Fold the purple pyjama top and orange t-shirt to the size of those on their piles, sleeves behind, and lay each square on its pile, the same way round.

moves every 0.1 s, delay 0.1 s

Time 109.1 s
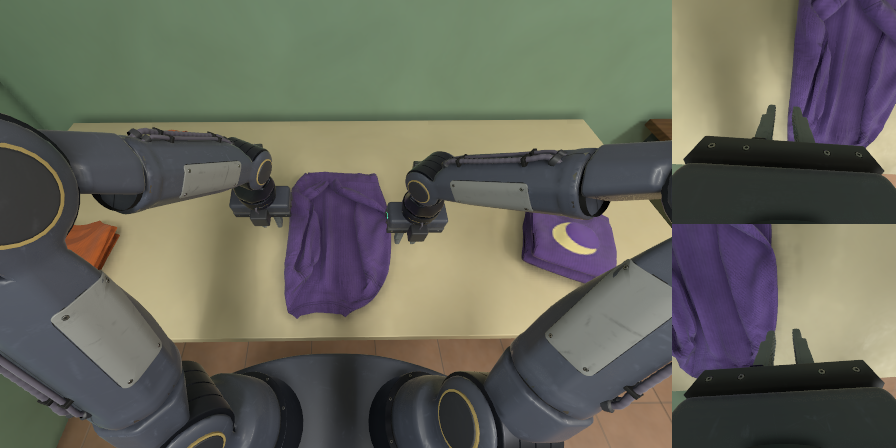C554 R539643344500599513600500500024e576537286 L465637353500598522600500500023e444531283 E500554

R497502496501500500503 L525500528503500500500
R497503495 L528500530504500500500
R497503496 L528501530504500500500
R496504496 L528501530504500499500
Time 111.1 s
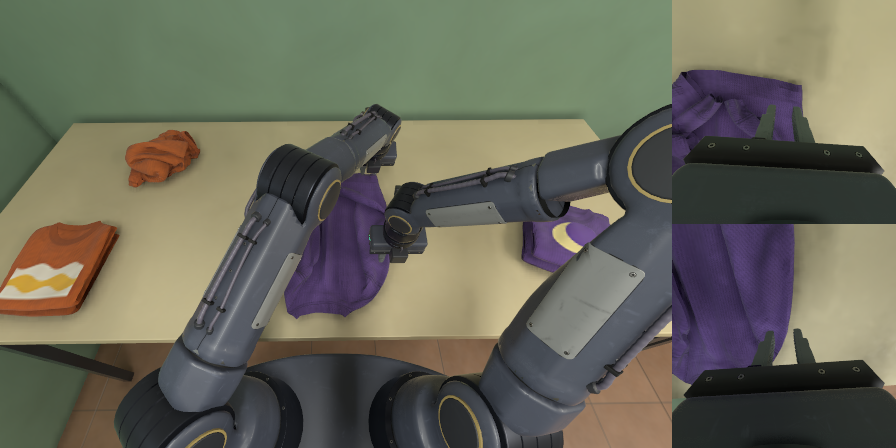C554 R530657338500599514600500500027e569540295 L526655409500593537600500500023e489578322 E500554

R498512497 L506519506
R499507498 L502511503
hold
L499499499
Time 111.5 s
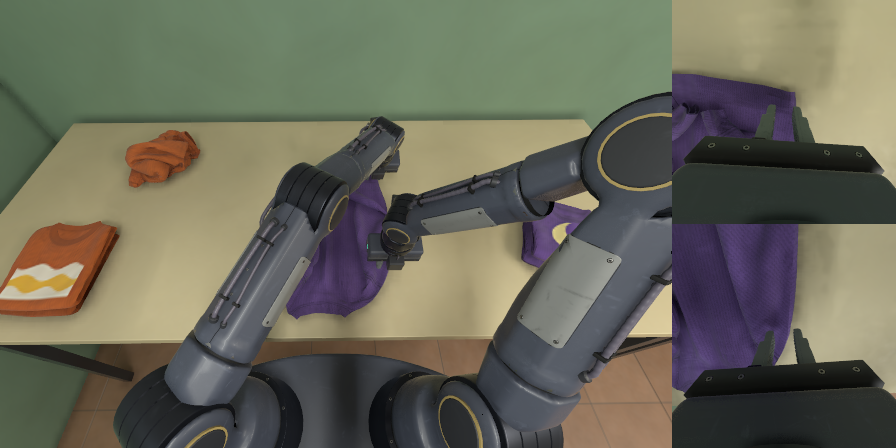C554 R530661337500599514600500500027e568541299 L527661411500593537600500500023e490584324 E500554

hold
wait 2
R499501499 L499500499
R499503499 L500502498
R499506499 L500505498501501500500
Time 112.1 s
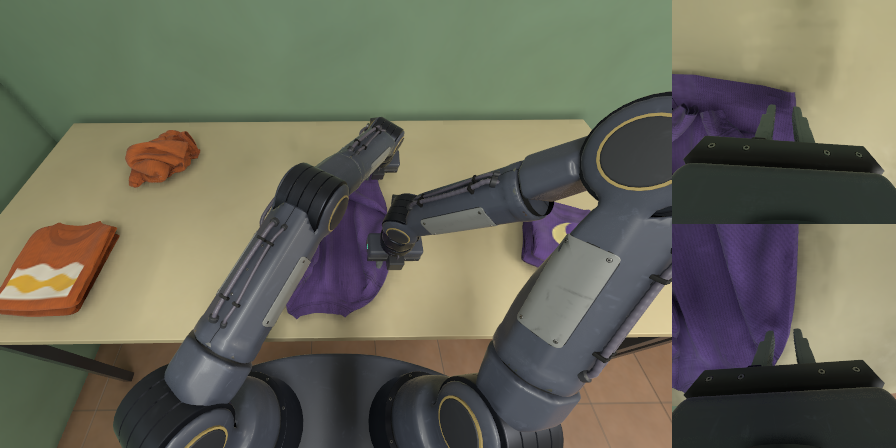C554 R530661337500599514600500500027e568542299 L527661411500593537600500500023e490584324 E500554

R499508500 L500507498
R499508500 L500507499
R499508500 L500507498
R499506499 L500505499
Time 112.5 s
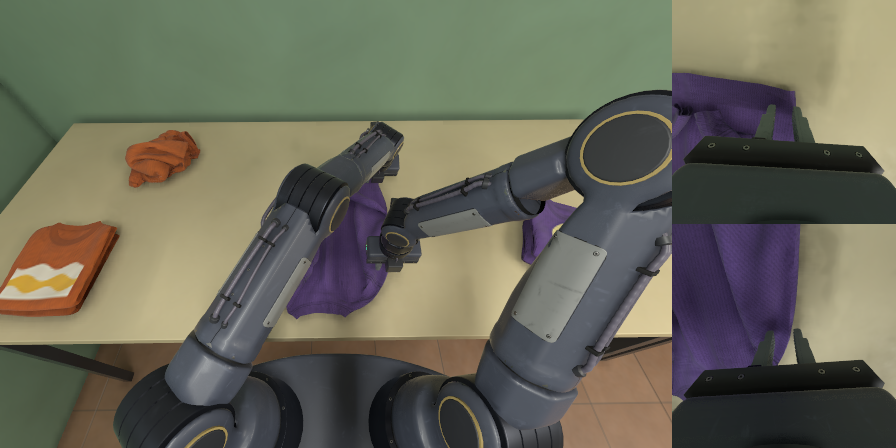C554 R530665338500599514600500500027e566543302 L528665411501593538600500499023e491585324 E500554

R499504499 L500504498
R500502499
R500501499500501500500
hold
